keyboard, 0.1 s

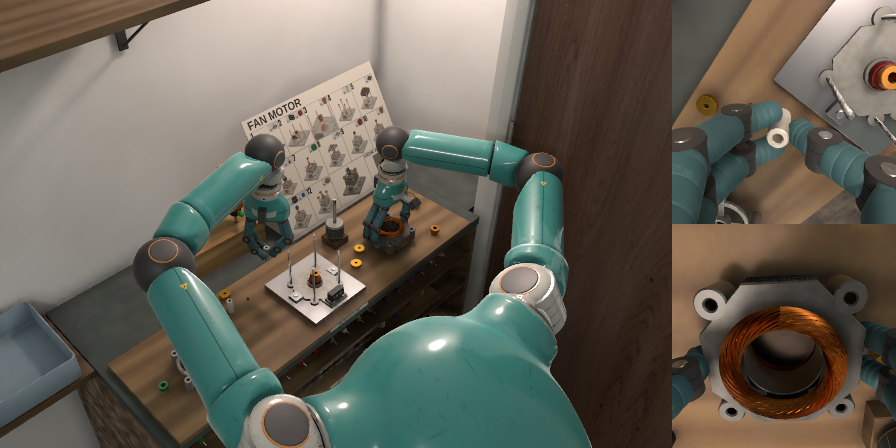R 113 998 1179, 1 100 0, -72 1 -70, 85, tips 0 -52 146, 12 51 147, -12 50 147. L -146 913 1017, -5 100 0, 99 5 -16, 1, tips 0 10 145, 12 -9 147, -12 -7 146. Base. Camera 1046, -1 64 77, 100 1 0

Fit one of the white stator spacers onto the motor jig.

R> x15 L> d18 r9 w10 q2 x1
